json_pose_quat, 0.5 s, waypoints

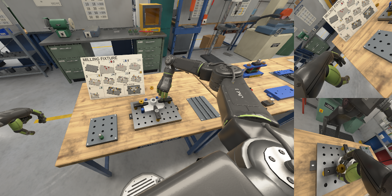R 482 -323 94, 0 0 -100, -69 73 0, 28, tips 15 24 125, 24 67 125, 6 68 125, -10 40 66, -21 40 59. L 490 333 161, -1 0 -100, -90 43 1, 39, tips 15 -20 124, 24 -74 125, 6 -74 125, -10 -40 66, -21 -39 59. Base. Head -23 46. Camera 98 -31 572, 64 -27 -72, -39 -92 0
{"right": {"position": [0.482, -0.323, 0.094], "rotation": [0.001, 0.370, -0.929, 0.002], "gripper": 0.028, "thumb": [0.015, 0.024, 0.125], "index": [0.024, 0.067, 0.125], "middle": [0.006, 0.068, 0.125], "ring": [-0.010, 0.040, 0.066], "little": [-0.021, 0.040, 0.059]}, "left": {"position": [0.490, 0.333, 0.161], "rotation": [0.004, 0.536, -0.844, -0.002], "gripper": 0.039, "thumb": [0.015, -0.020, 0.124], "index": [0.024, -0.074, 0.125], "middle": [0.006, -0.074, 0.125], "ring": [-0.010, -0.040, 0.066], "little": [-0.021, -0.039, 0.059]}, "base": [0.000, 0.000, 0.000], "head": [-0.401, 0.804]}

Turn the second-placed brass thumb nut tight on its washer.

{"right": {"position": [0.481, -0.324, 0.093], "rotation": [-0.001, 0.012, -1.000, 0.005], "gripper": 0.010, "thumb": [0.016, 0.041, 0.121], "index": [0.023, 0.060, 0.124], "middle": [0.006, 0.062, 0.123], "ring": [-0.010, 0.040, 0.063], "little": [-0.021, 0.040, 0.056]}, "left": {"position": [0.490, 0.332, 0.161], "middle": [0.006, -0.075, 0.125]}}
